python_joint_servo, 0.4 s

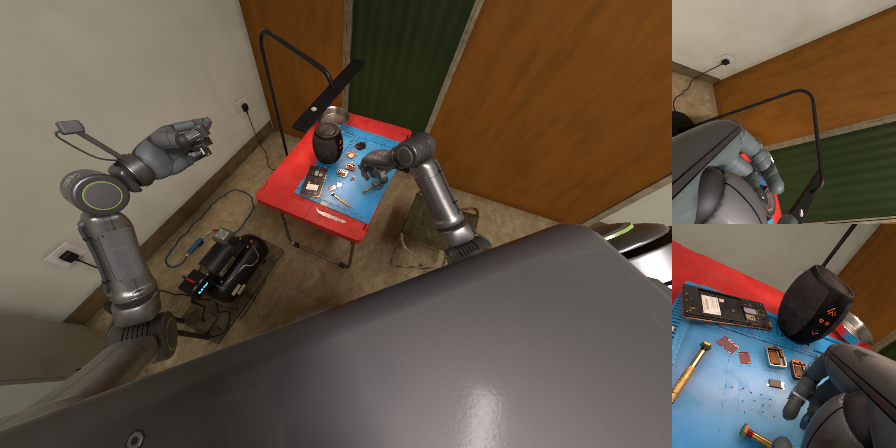R joints 14 25 114 30 -88 0, 594 -325 39, 0 0 -100, 96 28 0, 8, tips 20 37 128, 21 75 130, 7 52 89, -11 48 78, -25 46 71. L joints 25 15 122 56 -65 95, 631 82 349, 10 -99 12, -93 -5 37, 12, tips 21 -35 128, 21 -77 129, 8 -52 88, -12 -48 79, -26 -46 71. Torso joints 380. Camera 118 -23 654, 49 -17 -85, -33 -94 0
right.servo_j([0.252, 0.435, 1.995, 0.531, -1.536, 0.007])
right.gripper.move(0.008)
right.move_thumb(0.020, 0.037, 0.128)
right.move_index(0.021, 0.075, 0.130)
right.move_middle(0.007, 0.052, 0.089)
right.move_ring(-0.011, 0.048, 0.078)
right.move_little(-0.025, 0.046, 0.071)
left.servo_j([0.445, 0.259, 2.132, 0.976, -1.140, 1.654])
left.gripper.move(0.012)
left.move_thumb(0.021, -0.035, 0.128)
left.move_index(0.021, -0.077, 0.129)
left.move_middle(0.008, -0.052, 0.088)
left.move_ring(-0.012, -0.048, 0.079)
left.move_little(-0.026, -0.046, 0.071)
torso.move(0.380)

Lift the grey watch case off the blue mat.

right.servo_j([0.332, 0.495, 1.937, 0.593, -1.543, 0.028])
right.gripper.move(0.020)
right.move_thumb(0.020, 0.028, 0.129)
right.move_index(0.020, 0.083, 0.130)
right.move_ring(-0.012, 0.048, 0.078)
left.move_thumb(0.021, -0.034, 0.128)
left.move_middle(0.008, -0.052, 0.089)
left.move_little(-0.025, -0.046, 0.071)
